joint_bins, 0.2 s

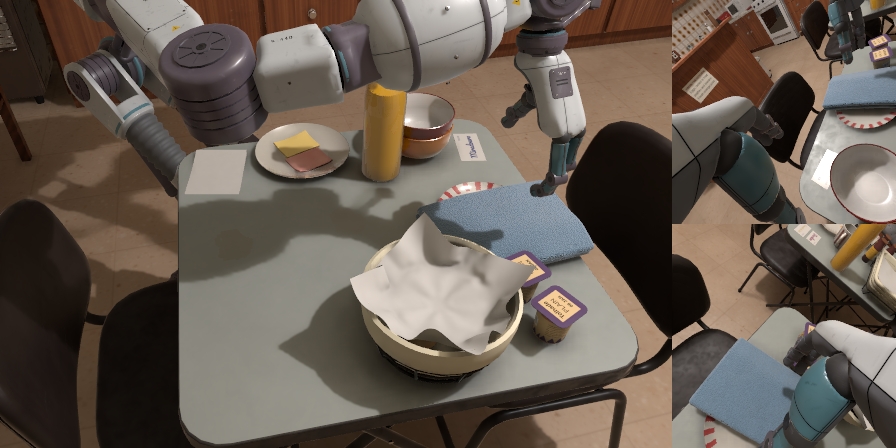R joints 121 29 -75 81 66 -101 86, 874 -108 894, -27 22 -94, 73 -59 -35, 107, tips 21 -6 153, 30 122 155, 6 122 154. L joints 117 54 -66 134 61 -96 72, 633 149 956, 0 0 -100, -100 0 0, 119, tips 22 14 152, 30 -130 154, 6 -130 154. Torso joints 280. Camera 993 -887 1413, -38 63 -68, 86 52 0

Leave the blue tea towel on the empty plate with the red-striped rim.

124 122 127 109 125 138 117 231 128 128 128 128 128 128 128 128 128 128 128 128 128 128 128 128 255 128 128 128 128 128 128 128 128 128 128
